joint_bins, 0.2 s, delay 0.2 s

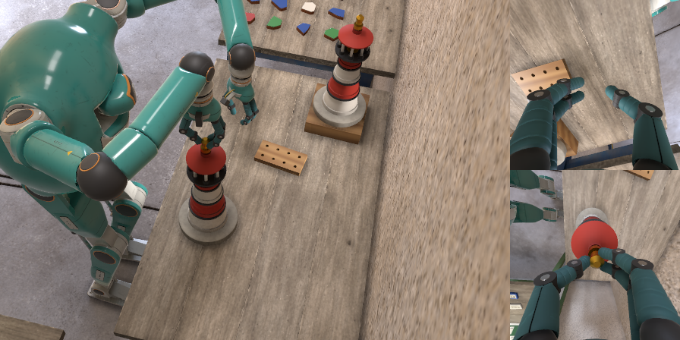R joints 120 59 -74 105 114 -96 64, 411 -101 377, 5 0 -100, 98 18 4, 10, tips 0 -14 144, 12 13 146, -12 13 146. L joints 86 67 -78 113 -92 78 -142, 427 202 133, 0 -1 -100, -89 45 -1, 30, tips 0 24 146, 12 -23 146, -12 -23 146. Torso joints 468. Base. Camera 683 -941 1504, -10 57 -82, 97 23 4

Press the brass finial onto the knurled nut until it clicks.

128 128 128 128 128 128 128 0 128 128 128 128 128 128 128 128 128 128 128 128 128 128 128 128 60 128 128 128 128 128 128 128 128 128 128 128 128 128
